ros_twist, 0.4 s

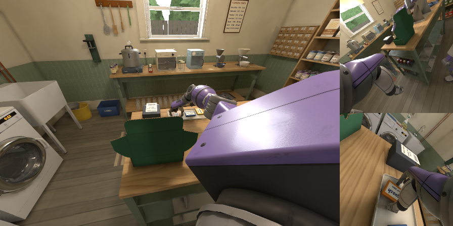R 456 -633 899, 3 -8 -100, 92 40 0, 39, tips 15 9 124, 15 84 125, 6 43 75, -10 40 66. L 478 239 1036, -5 -9 -99, -16 98 -8, 22, tips 15 -21 124, 15 -73 125, 7 -43 74, -10 -40 66. Base. Head -54 36. Camera 111 -71 1389, 47 -66 -58, -81 -58 0

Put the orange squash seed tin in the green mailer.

right_twist: {linear: {x: 0.001, y: 0.000, z: -0.001}, angular: {x: 0.00, y: 0.00, z: 0.00}}
right_gripper: {position: 0.032}
right_thumb: {thumb_x: 0.000, thumb_y: 0.014, thumb_z: 0.000}
right_index: {index_x: 0.000, index_y: -0.015, index_z: 0.000}
right_middle: {middle_x: 0.000, middle_y: 0.000, middle_z: 0.000}
right_ring: {ring_x: 0.000, ring_y: 0.000, ring_z: 0.000}
left_twist: {linear: {x: 0.000, y: 0.000, z: 0.000}, angular: {x: 0.00, y: 0.00, z: 0.00}}
left_gripper: {position: 0.022}
left_thumb: {thumb_x: 0.000, thumb_y: 0.000, thumb_z: 0.000}
left_index: {index_x: 0.000, index_y: 0.000, index_z: 0.000}
left_middle: {middle_x: 0.000, middle_y: 0.000, middle_z: 0.000}
left_ring: {ring_x: 0.000, ring_y: 0.000, ring_z: 0.000}
cmd_vel: {linear: {x: 0.000, y: 0.000}, angular: {z: 0.000}}
head: {pan: 0.00, tilt: 0.00}
